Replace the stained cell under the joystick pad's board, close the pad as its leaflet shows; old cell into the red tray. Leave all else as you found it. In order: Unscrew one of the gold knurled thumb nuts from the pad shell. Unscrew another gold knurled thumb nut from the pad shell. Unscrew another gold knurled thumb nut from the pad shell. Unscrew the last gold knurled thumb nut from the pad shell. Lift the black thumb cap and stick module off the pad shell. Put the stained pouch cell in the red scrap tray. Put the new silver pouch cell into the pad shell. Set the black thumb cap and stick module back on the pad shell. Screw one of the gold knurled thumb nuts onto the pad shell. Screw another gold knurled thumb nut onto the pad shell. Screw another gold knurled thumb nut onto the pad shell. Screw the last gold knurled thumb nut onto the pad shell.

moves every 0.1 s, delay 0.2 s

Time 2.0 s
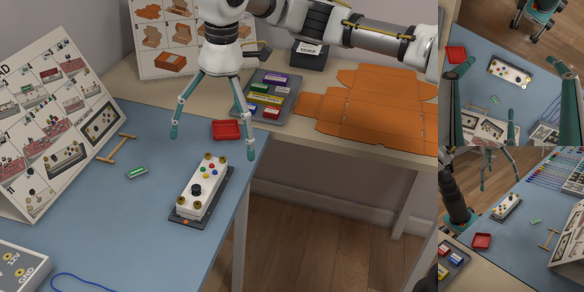C538 R495623418500600500459500409175t500404700i583548700m417548700e550587477

B525511500
B517508500
hold
hold
hold
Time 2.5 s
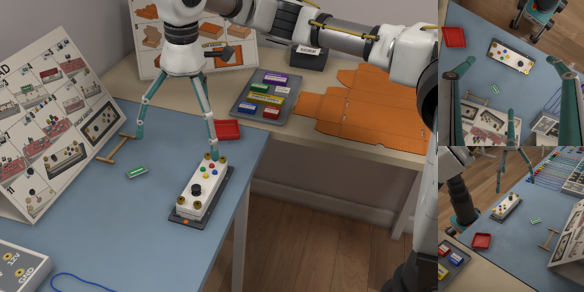C538 R482623418500600500459500409175t500404700i583548700m417548700e538587477

R501499499
hold
hold
hold
hold
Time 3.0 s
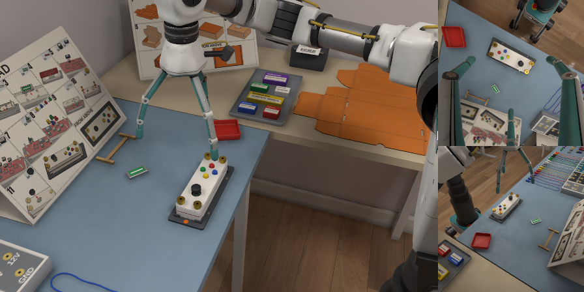C538 R483623418500600500459500409175t500404700i583548700m417548700e538587477

hold
R506503503500499500500t500504500i496498500m504498500e508497508
R511507508500498500500t500508500i493496500m507496500e515494516
R516511513t500512500i490494500m510494500e522491522
R519513515500497500500t500511500i490494500m510494500e526490525
R519514516500497500500t500511500i490495500m510495500e528488525
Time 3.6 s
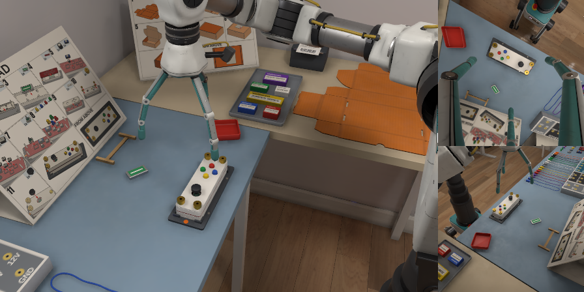C538 R485625420500600500460500408162t500412700i576544700m424544700e541585480

R520514516500497500500t500511500i491495500m509495500e528488524
R520515516500497500500t500511500i491495500m509495500e529487523
R520514516500497500500t500511500i491494500m509494500e528487521
R520514516500497500500t500511500i491494500m509494500e529487520
R519514515500497500500t500511500i490494500m510494500e528488518
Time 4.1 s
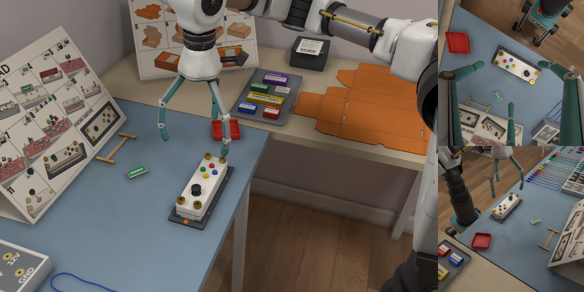C538 R492630426500600500463500407130t500429700i562536700m438536700e551580489

R519515516500497500500t500511500i490495500m510495500e528493517
R519514515500497499500t500511500i490495500m510495500
R518513514500497499500t500511500i490494500m510494500
R515510511t500511500i490494500m510494500
R510507507t500506499i493496499m507496499
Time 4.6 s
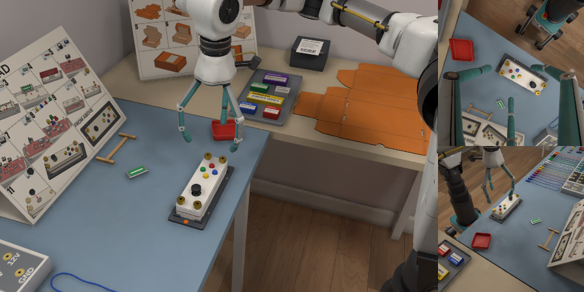C538 R499636432500600500467500405095t500447700i547527700m453527700e561578495

R506503503500499500500t500523496i472484494m528484494
Rt500501500i498499500m502499500
Rt500497501
hold
hold
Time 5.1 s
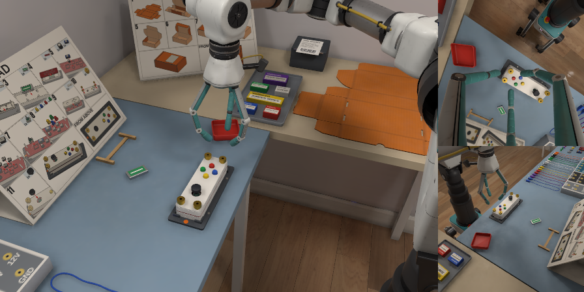C538 R502638435500600500469500405056t500463698i529517698m471517698e564579496

hold
hold
R500498498
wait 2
R501504498500505500500t500505500i496497500m504497500
R501511498500510500500t500508500i493496500m507496500
R501517499500514500500t500512500i490494500m510494500
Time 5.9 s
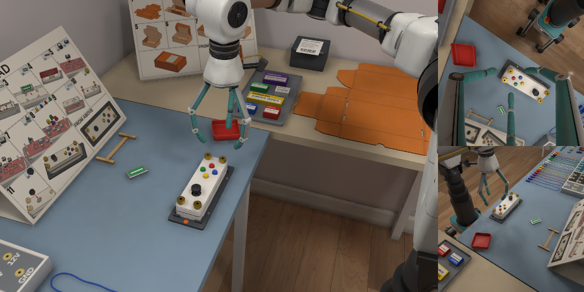C538 R502638434500600500468500405073t500457700i537521700m463521700e564579496

R500519499500516500500t500512500i489494500m511494500
R500520499500517500500t500512500i489494500m511494500
R500521499500517500500t500512500i489494500m511494500
R501523499500513500500t500503499i496498499m504498499
R501524499t500508498i491495497m509495497
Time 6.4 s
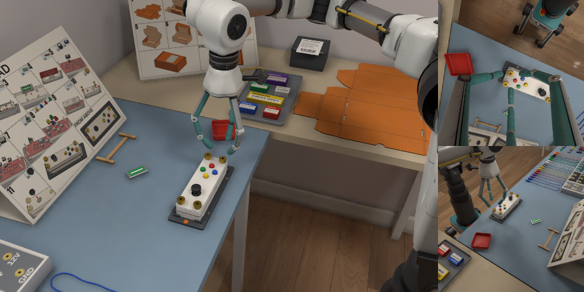C538 R502645434500600500450500413035t500476700i521512700m479512700e564582496

R501523498t500503500i498499500m502499500
R501519498t500504500i496497500m504497500
R500513498t500498501i502501502m498501502
Rt500502500i498499500m502499500
R500502499t500500501i501501501m499501501
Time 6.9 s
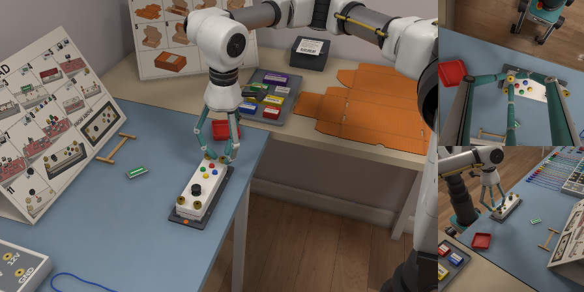C538 R502654434500600500444500417023t500482699i515509699m485509699e565586497

Rt500501500i498499500m502499500
Rt500504500i496498500m504498500
Rt500505500
Ri496498500m504498500
Rt500501500i499499500m501499500
